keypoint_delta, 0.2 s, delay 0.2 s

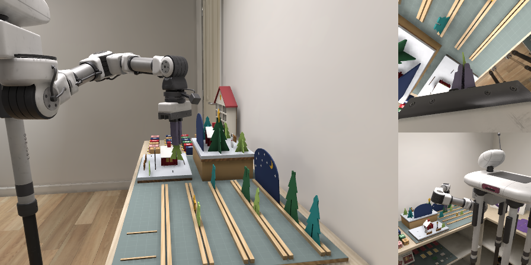R -72 174 832, 0 100 0, -51 0 -86, 3. Base. Camera 334, 0 17 98, 100 1 0

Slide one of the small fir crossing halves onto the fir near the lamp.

R463487530492500498508500501
